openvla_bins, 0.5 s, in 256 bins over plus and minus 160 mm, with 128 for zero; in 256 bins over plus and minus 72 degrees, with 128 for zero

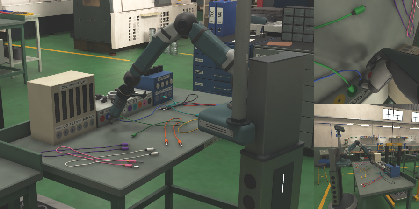R -201 60 2327, -23 40 88, -47 75 -47, 9, tips 17 30 106, 18 64 108, 6 44 74. Base. Camera 767, 0 -96 -28

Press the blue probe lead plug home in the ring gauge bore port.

119 136 152 129 128 127 22 128 129 128 128 128 128 128 128 128 128 128 128
